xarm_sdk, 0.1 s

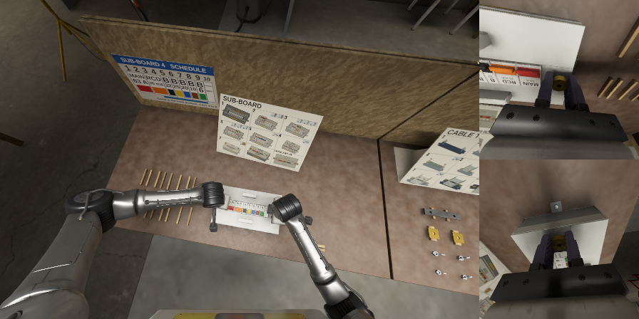R 290 -152 93, -1 0 -100, -98 17 1, 23. L 331 86 91, 0 -1 -100, 22 98 -1, 23. Base. Head 0 69. Camera 216 0 891, 36 0 -93, 0 -100 0
right.set_servo_cartesian([289.8, -152.1, 92.7, 179.6, 0.1, -100.0])
right.set_gripper_position(211)
left.set_servo_cartesian([330.7, 85.5, 91.1, -179.3, 0.2, 167.2])
left.set_gripper_position(211)
base.move(0.0, 0.0, 0.0)
head.move(0.0, 68.9)

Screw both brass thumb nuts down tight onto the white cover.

right.set_servo_cartesian([289.7, -151.1, 90.7, 179.6, 0.1, -126.4])
right.set_gripper_position(132)
left.set_servo_cartesian([331.5, 89.5, 91.3, -180.0, 0.4, 140.6])
left.set_gripper_position(136)
